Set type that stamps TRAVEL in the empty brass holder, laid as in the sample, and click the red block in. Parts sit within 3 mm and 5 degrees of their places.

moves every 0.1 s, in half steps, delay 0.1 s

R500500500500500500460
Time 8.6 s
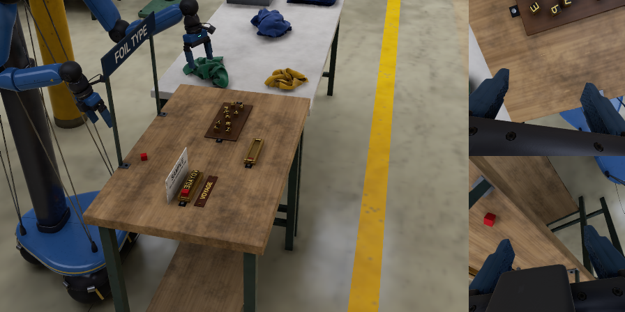C534 R375764692533594509426520565094e279719705 L462744775516598489433503426094e380716794

R500500500498494500460 L493502503
R498500500494486501460 L483504508500500498500
R496500497488468500500 L459508516503500496500
R494500497480446501460 L436514525503502496500
R493502495473430502472 L414518532503502494500
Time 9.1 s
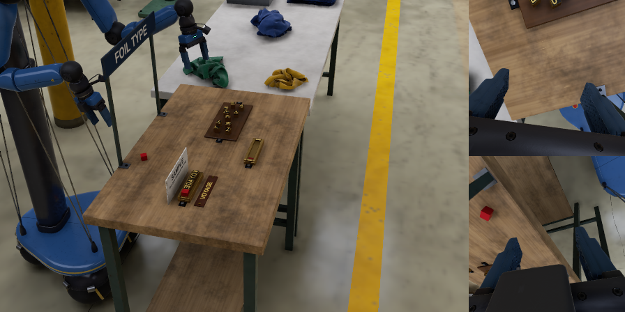C534 R375764691530595508413524542059e280719705 L454746778518598490433505426094e371720796

R493504493471418504500 L400522536503502494500
R493504493471412506500 L394524535503504494500
R493504491471412506500 L392524533503506494500
R492504489473410506500 L393526529503506494500
R492504487475410506500 L392526523503508494500
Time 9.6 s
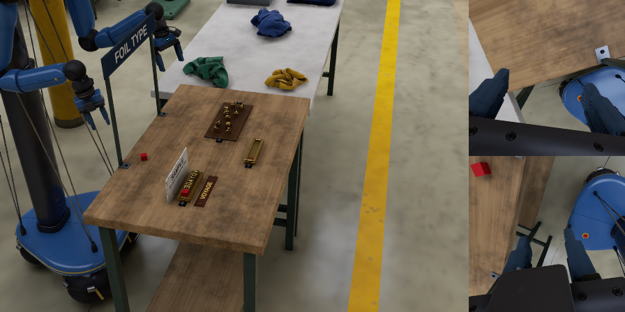C534 R373765689522598503411521459045e283721703 L425752787524597492431512429094e338728802

R492504485476410509500 L391526514501510494500
R491504480478408509500 L390526508501512496500
R489504466480410509500 L391528498501514496500
R487506450480410511500 L393530486499518496500
R487504425484434512500 L398534467496522497500
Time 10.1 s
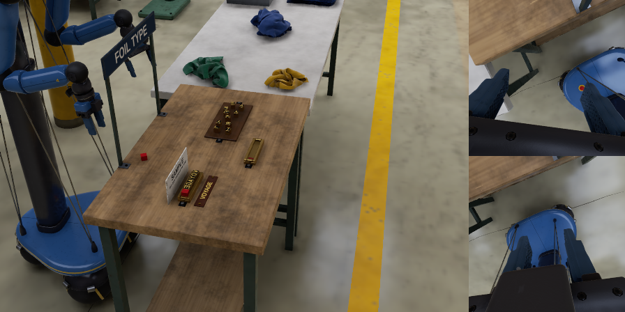C534 R370766681513599498474501403045e287722705 L395760787528595489423516439094e302721809

R484498399491472509500 L407536446494524497500
R488490387492508503500 L426534429494526499500
R496482388490532497500 L448534414494526499500
R504474387490546488500 L468532400492526499460
R513464385486556482500 L486530389492524501460
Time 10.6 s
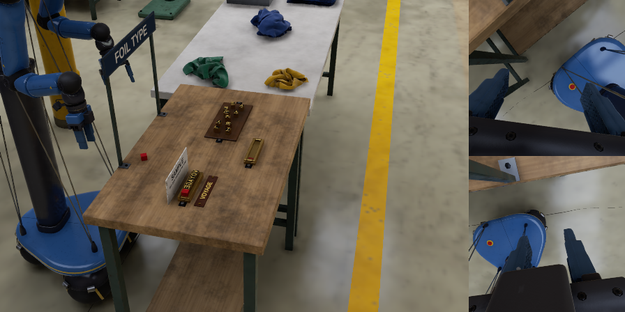C534 R368763652513599489467494406045e302726709 L376769767526594478410515458094e301715833

R518458389485558478500 L501528383492520503460
R521456398486554474500 L511524380493518503500
R516464419489544476500 L521520382494514501500
R511474449492530483500 L531516383493510503460
R508484475496516489500 L537514386493508503473
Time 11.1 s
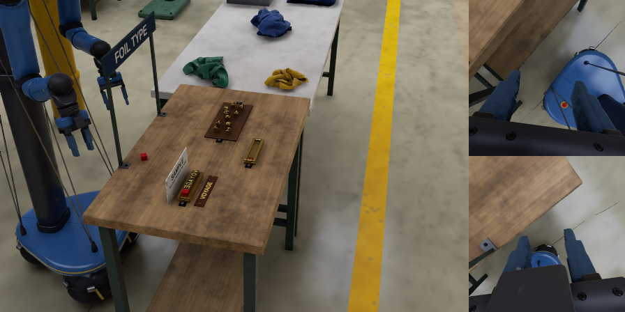C534 R373753628524593471429496430045e311727702 L380776736521593469405512472053e324725820

L542512391493506503500
R500498498 L546510393493504505500
L548508394493502505500
L550506394495502503500
L551504396495502503500
